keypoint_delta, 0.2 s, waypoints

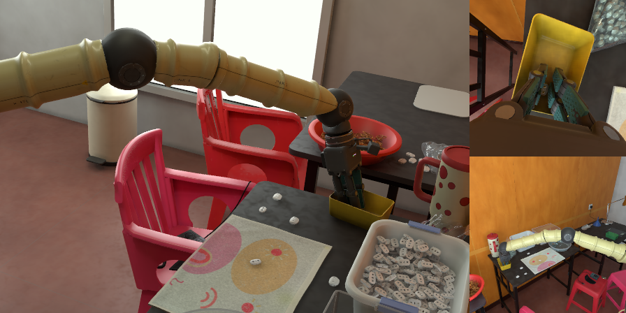R 328 732 1237, 29 94 -20, -56 0 -83, 14. Camera 764, 3 45 89, 100 -7 0

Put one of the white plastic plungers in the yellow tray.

R500501500509499512492499487
